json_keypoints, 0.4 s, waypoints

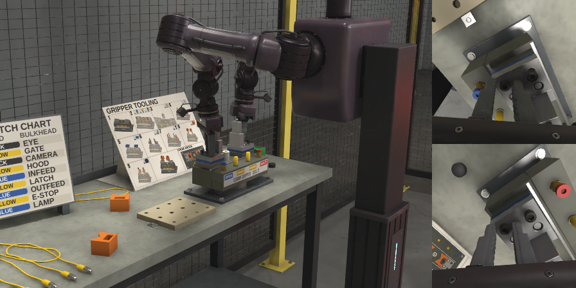R 467 -124 140, 4 8 -100, -86 50 0, 20. L 431 91 139, -5 -7 -100, 83 -56 0, 20. Base. Camera -726 1569 657, 59 -77 -25, -79 -61 1
{"right": {"points": [462.1, -132.8, 259.2, 484.4, -133.6, 139.6, 449.8, -113.4, 139.7]}, "left": {"points": [436.8, 99.6, 259.0, 447.4, 79.6, 139.4, 414.0, 102.1, 139.5]}, "base": [0.0, 0.0, 0.000]}

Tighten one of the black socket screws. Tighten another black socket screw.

{"right": {"points": [470.8, -133.7, 259.4, 486.8, -118.9, 139.7, 448.5, -128.2, 140.0]}, "left": {"points": [428.7, 101.6, 258.5, 450.1, 94.6, 139.0, 410.5, 87.7, 139.0]}}
